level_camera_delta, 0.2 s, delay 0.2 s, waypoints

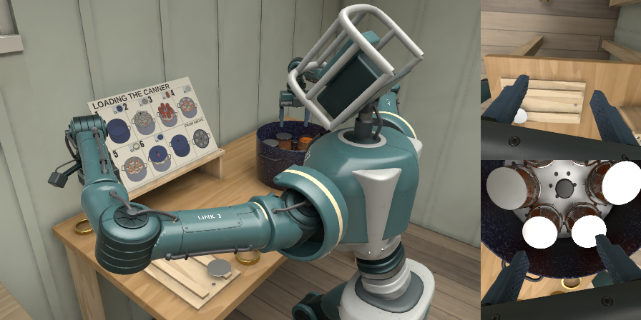R 205 515 1329, 1 100 0, 100 -1 3, 80. L -303 505 712, 0 100 0, -65 0 76, 74. Base. Camera 765, 0 45 89, 100 -1 0

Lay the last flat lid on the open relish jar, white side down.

R490505479 L500500500 B500500500
